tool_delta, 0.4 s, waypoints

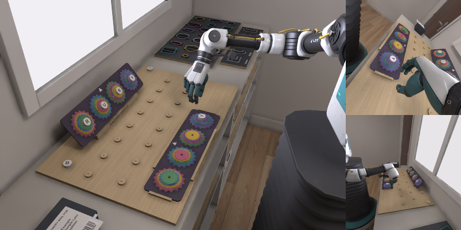R 113 685 1011, -1 100 -3, -49 -3 -87, 38, tips 15 20 124, 24 73 125, 6 73 125, -10 40 66, -22 39 59. Base. Camera 756, 1 61 79, 100 -2 0

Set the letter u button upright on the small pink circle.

R500501500500500500499t500500500i500499500m500500499r500500500l500500500 B481453536
